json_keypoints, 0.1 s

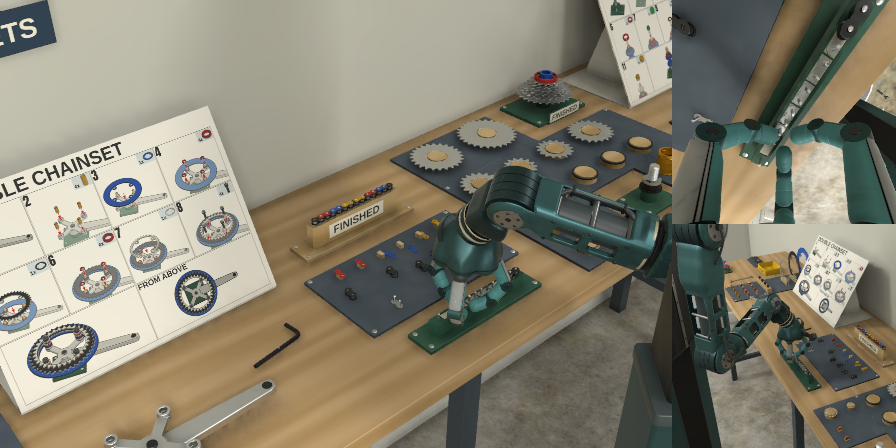R 175 288 23, 0 0 -100, -72 -69 0, 16, tips 0 -17 136, 14 8 136, -14 8 136. Base. Camera -808 363 843, 82 9 -56, 9 -100 -3
{"arm": {"points": [175.6, 288.0, 142.9, 188.5, 301.1, 22.9, 162.3, 275.9, 22.9], "thumb": [0.0, -16.6, 136.1], "index": [14.2, 8.2, 136.3], "middle": [-14.2, 8.2, 135.8]}, "base": [0.0, 0.0, 0.000]}

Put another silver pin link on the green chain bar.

{"arm": {"points": [177.9, 288.6, 142.8, 190.6, 301.5, 22.8, 164.1, 275.8, 22.9], "thumb": [0.0, -17.4, 137.1], "index": [14.6, 8.8, 136.7], "middle": [-14.5, 8.2, 135.9]}, "base": [-0.4, 0.0, 0.000]}
